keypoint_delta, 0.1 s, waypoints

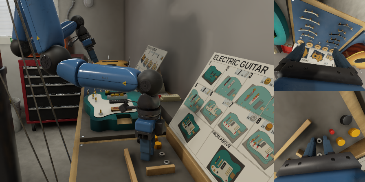R 38 376 604, 0 100 0, 36 0 93, 27. L -248 195 1315, 35 93 12, -33 0 94, 94. Base. Camera 1260, 0 28 96, 100 -1 0

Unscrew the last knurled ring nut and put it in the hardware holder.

R500486500501500500500500500 L500500500500501500500501500 B500500500
